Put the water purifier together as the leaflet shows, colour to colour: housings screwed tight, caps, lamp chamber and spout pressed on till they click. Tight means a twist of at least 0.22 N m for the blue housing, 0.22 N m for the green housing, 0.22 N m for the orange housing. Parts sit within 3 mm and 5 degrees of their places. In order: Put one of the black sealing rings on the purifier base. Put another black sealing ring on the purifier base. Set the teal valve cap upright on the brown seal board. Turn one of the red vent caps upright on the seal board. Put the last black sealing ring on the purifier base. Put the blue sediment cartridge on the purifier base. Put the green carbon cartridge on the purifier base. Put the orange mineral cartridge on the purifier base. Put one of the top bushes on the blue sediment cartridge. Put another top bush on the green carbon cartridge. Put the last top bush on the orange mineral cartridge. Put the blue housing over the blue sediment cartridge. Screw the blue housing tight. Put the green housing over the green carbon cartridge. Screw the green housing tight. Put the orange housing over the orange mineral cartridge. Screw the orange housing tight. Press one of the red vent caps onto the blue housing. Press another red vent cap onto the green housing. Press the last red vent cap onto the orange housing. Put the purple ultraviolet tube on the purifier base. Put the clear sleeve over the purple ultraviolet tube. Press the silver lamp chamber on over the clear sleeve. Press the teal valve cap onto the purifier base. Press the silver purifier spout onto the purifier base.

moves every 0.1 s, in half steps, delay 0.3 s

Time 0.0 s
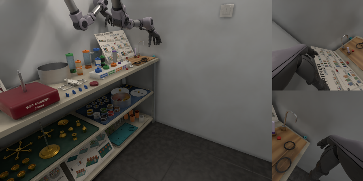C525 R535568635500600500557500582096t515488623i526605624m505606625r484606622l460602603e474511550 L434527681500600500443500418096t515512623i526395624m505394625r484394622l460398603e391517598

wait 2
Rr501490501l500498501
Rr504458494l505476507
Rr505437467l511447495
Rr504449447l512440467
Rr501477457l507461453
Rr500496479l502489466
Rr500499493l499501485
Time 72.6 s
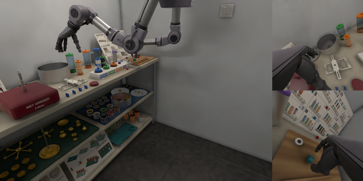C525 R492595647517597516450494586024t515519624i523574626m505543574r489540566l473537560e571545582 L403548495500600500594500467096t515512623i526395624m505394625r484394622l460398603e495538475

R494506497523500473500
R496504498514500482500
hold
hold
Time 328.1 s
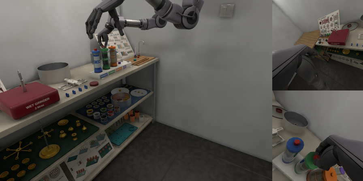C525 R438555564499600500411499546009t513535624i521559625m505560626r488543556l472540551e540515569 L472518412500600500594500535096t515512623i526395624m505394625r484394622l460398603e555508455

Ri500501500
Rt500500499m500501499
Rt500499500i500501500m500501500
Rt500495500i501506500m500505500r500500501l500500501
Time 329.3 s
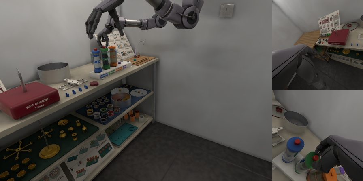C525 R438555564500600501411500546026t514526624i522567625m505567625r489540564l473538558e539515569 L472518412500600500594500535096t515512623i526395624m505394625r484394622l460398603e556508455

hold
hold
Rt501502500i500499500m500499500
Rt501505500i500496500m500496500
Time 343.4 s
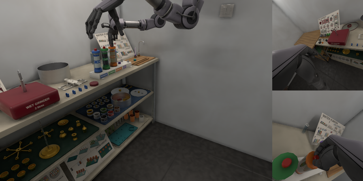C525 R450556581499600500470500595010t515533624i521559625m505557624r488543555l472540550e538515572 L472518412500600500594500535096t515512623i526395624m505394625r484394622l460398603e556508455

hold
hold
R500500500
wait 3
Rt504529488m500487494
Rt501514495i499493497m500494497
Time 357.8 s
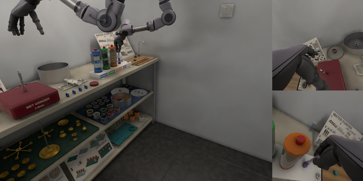C525 R460571597499600500435500576005t515536624i521557625m505555625r488543555l472540551e553510553 L375518455500600500599500483096t515512623i526395624m505394625r484394622l460398603e469508450

R500504500
R500504500
R500504500
R500504500
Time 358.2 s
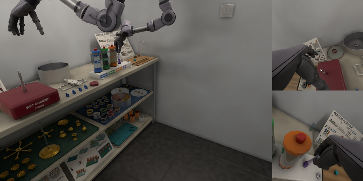C525 R460572597499600500435500576005t515536624i521557625m505555625r488543555l472540551e553510553 L375518455500600500599500483096t515512623i526395624m505394625r484394622l460398603e469508450

R500506500
R500508500
R500510500
R500512500
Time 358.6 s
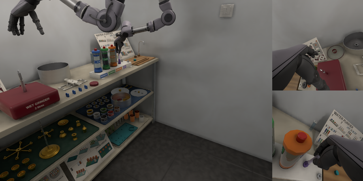C525 R460573597499600500435500576005t515536624i521557625m505555625r488543555l472540551e553510553 L375518455500600500599500483096t515512623i526395624m505394625r484394622l460398603e469508450

R500510500
R500506500
Rt502511497l500501500
hold
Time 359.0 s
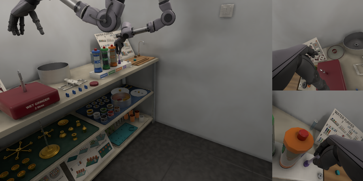C525 R460575597499600500435500576005t515536624i521557625m505555625r488543555l472540551e553510553 L375518455500600500599500483096t515512623i526395624m505394625r484394622l460398603e469508450

R500500500
hold
hold
hold
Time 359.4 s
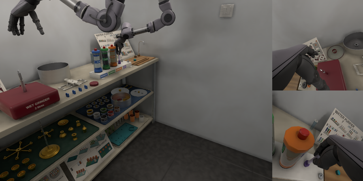C525 R460576597499600500435500576004t515536624i521557625m505555625r488543555l472541551e552510554 L375518455500600500599500483096t515512623i526395624m505394625r484394622l460398603e469508450

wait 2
Rt501506498i500496499m500497499
Rt500501500i500499500m500499500
Rt500499500i500501500m500501500
hold
Rt500499500i500501500m500501500
Ri500501500m500501500
Rt500496500i500504500m500505500
Rt500492500i501509500m500511500r500498504l500498503
Ri501508500r500497506l500499504
Rt500496500i500505500m500506500r500497507l500499504
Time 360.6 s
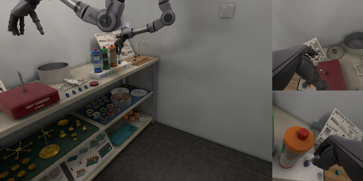C525 R460576597499600500435500576009t515534624i521559625m505557625r488543555l472541551e552510554 L375518455500600500599500483096t515512623i526395624m505394625r484394622l460398603e469508450

Ri500501500m500501500r500499506l500499505
Rr500500504
R500490500500498500500r500501503l500499504
R500468500502492500500r500500502
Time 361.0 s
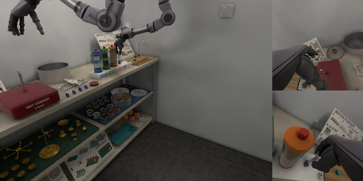C525 R460576597499600500435500576025t515527624i522567625m505567625r489540561l472539554e552510554 L375518455500600500599500483096t515512623i526395624m505394625r484394622l460398603e469508450

R492448506506484500500
R473436516508470502500
R448442529512460503500t500497500i500503500m500503500
R425466544514454503500t500494500i501506500m500506500
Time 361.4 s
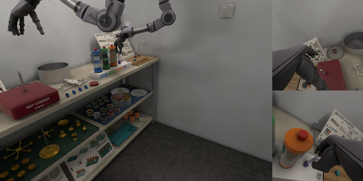C525 R460573597499600500433499575025t515527624i522567625m505567625r489540566l473538559e553510554 L375518455500600500599500483096t515512623i526395624m505394625r484394622l460398603e469508450

R409492553514452503500t500491500i501509500m500509500
R404506556514450501500m500508500
R405512554516450501500
R405516554518452501500t500498500m500502500
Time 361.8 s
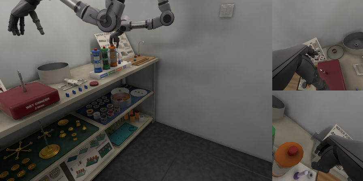C525 R451563603497600508416493555030t515524625i523570625m505569625r489540566l473538559e550511563 L375518455500600500599500483096t515512623i526395624m505394625r484394622l460398603e469508450

R407518554518452499500i500501500
R407520554516452497500
R405520554516452495500
R407520552518454495500
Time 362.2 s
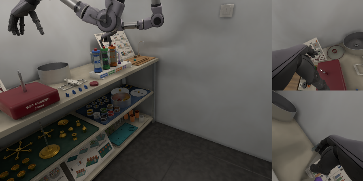C525 R431565614492598517403488521044t515517624i523576625m505577625r489540566l473538559e535513577 L375518455500600500599500483096t515512623i526395624m505394625r484394622l460398603e469508451

R409518551520454495500
R415518549518458493500
R429520540516464493500
R450522527512474495500
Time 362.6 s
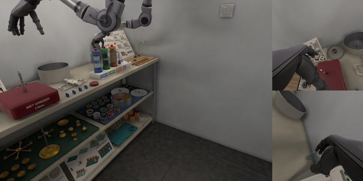C525 R411569626488596526401491486045t515517624i523577625m505577625r489540566l473538559e513510587 L375518455500600500599500483096t515512623i526395624m505394625r484394622l460398603e469508451

R471520516508484496500
R488512505
hold
hold
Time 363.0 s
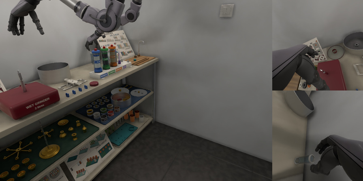C525 R396573635484593533408499460045t515517624i523577625m505577625r489540566l473538559e490502592 L375518455500600500599500483096t515512623i526395624m505394625r484394622l460398603e469508451

hold
R500516502500498500500
R502534502
R502538502
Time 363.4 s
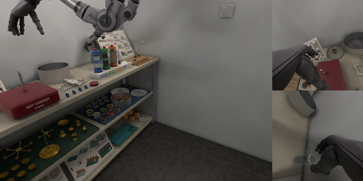C525 R394575636484593534410500457045t515517624i523577625m505577625r489540566l473538559e487500592 L375518455500600500599500483096t515512623i526395624m505394625r484394622l460398603e469508450

R500530500t500502500i500498500m500498500
R500522500t500505500i500495500m500495500
R500514500m500495500
Ri500499500m500499500
